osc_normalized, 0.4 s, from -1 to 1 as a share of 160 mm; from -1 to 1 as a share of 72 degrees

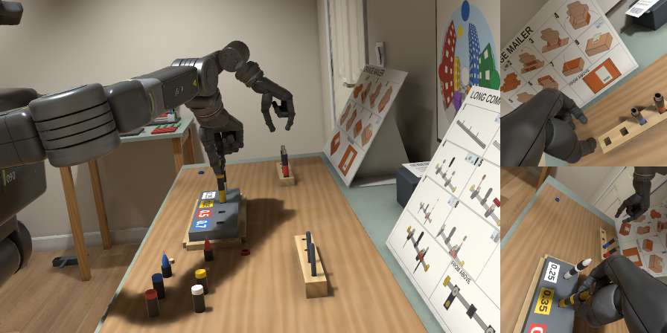R 494 36 121, 1 -1 -100, 30 96 -1, 3, tips 14 33 124, 16 58 125, 7 44 70, -9 40 62, -21 40 55. L 643 355 139, 0 0 -100, -100 0 0, 13, tips 15 -27 125, 15 -67 125, 6 -43 74, -10 -40 66, -21 -39 60. Base. Camera 581 -996 371, -2 97 -24, 100 0 -10

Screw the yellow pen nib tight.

[0.003, 0.003, -0.002, -0.005, 0.001, -0.519, 0.99, 0.000, 0.000, 0.000, 0.000, 0.000, 0.000, 0.000, 0.001, -0.022, -0.005, 0.006, -0.020, -0.004, 0.000, -0.012, -0.001, 0.002, -0.001, 0.000, 0.000, 0.000, 0.73, 0.000, 0.000, 0.000, 0.000, 0.000, 0.000, 0.000, 0.000, 0.000, 0.000, 0.000, 0.000, 0.000, 0.000, 0.000, 0.000, 0.000, 0.000]
